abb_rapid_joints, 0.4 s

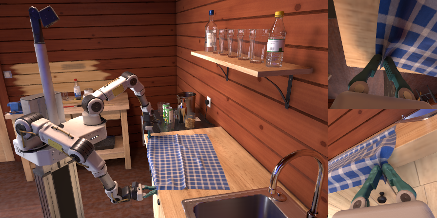R joints -16 105 20 65 -34 -71 1, 501 153 883, 71 71 -1, 69 -70 -20, 2. L joints 72 59 -11 95 20 28 -56, 130 590 925, 0 0 -100, 62 -78 0, 4. Torso joints 822. Camera 1156 -663 1678, -55 77 -32, 82 57 -3
T_ROB_R: MoveAbsJ [-16.0,104.7,19.9,65.1,-33.9,-71.2,0.5], vmax, fine, tool0;
T_ROB_R: g_MoveTo 1.9;
T_ROB_L: MoveAbsJ [71.5,59.2,-10.6,95.2,20.0,27.7,-56.4], vmax, fine, tool0;
T_ROB_L: g_MoveTo 3.5;
Set_torso [822.1];

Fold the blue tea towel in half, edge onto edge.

T_ROB_R: MoveAbsJ [-16.5,104.6,20.4,65.3,-33.2,-71.1,-0.3], vmax, fine, tool0;
T_ROB_R: g_MoveTo 0.0;
T_ROB_L: MoveAbsJ [70.9,58.9,-10.6,96.1,20.2,26.9,-55.8], vmax, fine, tool0;
T_ROB_L: g_MoveTo 6.0;
